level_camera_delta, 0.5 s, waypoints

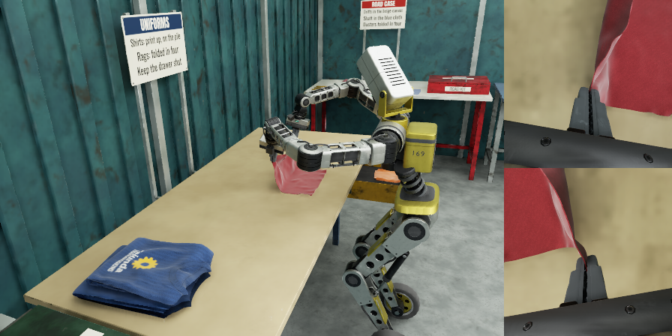R 181 649 1974, -22 98 2, -90 -21 39, 2. L 63 643 1703, 0 88 48, 90 21 -39, 2. Base. Camera 1620, -2 37 93, 100 5 0

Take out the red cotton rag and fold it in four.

R616561450504501498499 L623562448492499503501 B500500500
